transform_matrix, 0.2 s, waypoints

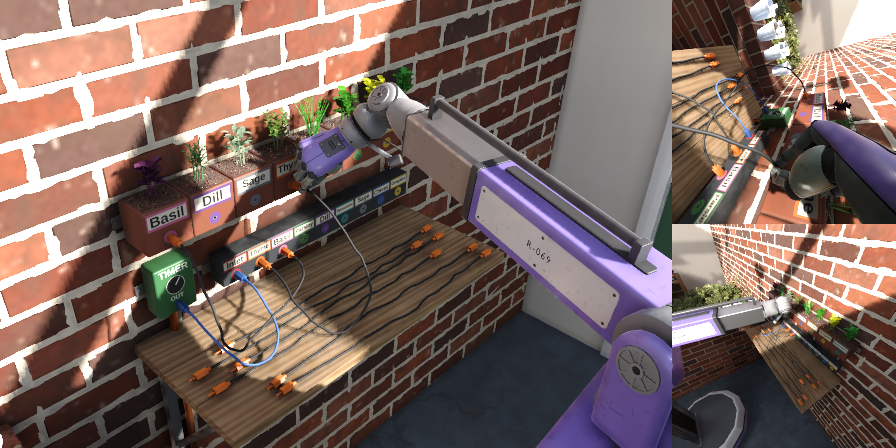R 774 -97 267, 60 -6 -80, 11 99 0, 0, tips 19 43 122, 20 59 122, 7 33 73, -8 28 64, -17 31 57. Base. Camera -40 696 878, 58 -62 -53, -73 -68 0
matrix: -0.793 0.109 0.599 0.774 0.088 0.994 -0.064 -0.097 -0.602 0.002 -0.798 0.267; gripper: 0.000; thumb: 0.019 0.043 0.122; index: 0.020 0.059 0.122; middle: 0.007 0.033 0.073; ring: -0.008 0.028 0.064; little: -0.017 0.031 0.057
base: 0.000 0.000 0.000

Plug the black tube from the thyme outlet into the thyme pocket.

matrix: -0.784 0.121 0.608 0.786 0.096 0.993 -0.073 -0.100 -0.613 0.001 -0.790 0.265; thumb: 0.019 0.067 0.110; index: 0.020 0.038 0.114; middle: 0.007 0.032 0.070; ring: -0.008 0.028 0.063; little: -0.016 0.030 0.057
